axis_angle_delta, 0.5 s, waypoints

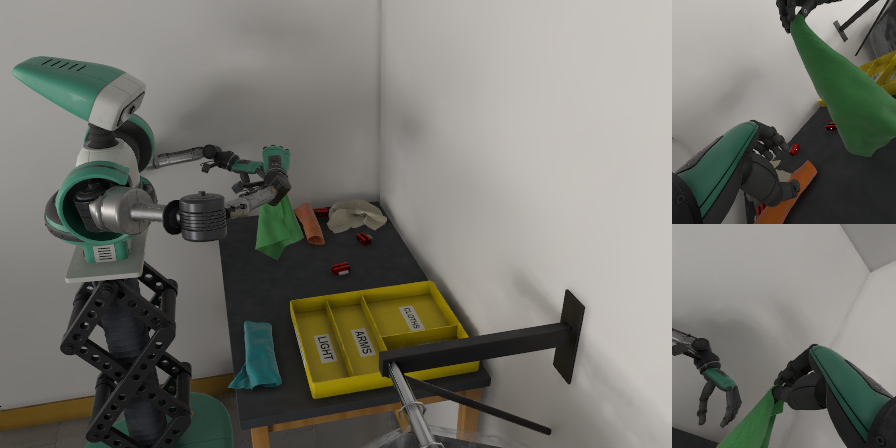R 444 92 364, 9 85 -53, 6 52 85, 0, tips 16 41 125, 22 54 126, 4 52 126, -13 47 122, -27 49 110. L 430 287 186, 43 -26 -87, -75 43 -50, 44, tips 15 -17 124, 21 -76 125, 4 -77 125, -13 -78 122, -27 -79 109. Base. Camera 319 -1632 1069, 16 87 -47, 98 -19 -3

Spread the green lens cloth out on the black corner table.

right position: 0.0 0.1 0.0; rotation: -0.09 0.68 -0.73 0.1; thumb: 0.2 2.1 -0.8; index: -0.1 -1.2 -0.5; middle: 0.0 -0.6 -0.3; ring: 0.0 0.1 0.0; little: 0.0 0.0 0.0
left position: 0.0 0.1 -0.1; thumb: 0.0 0.0 0.0; little: 0.0 0.0 0.0
base: 0.0 0.0 0.0
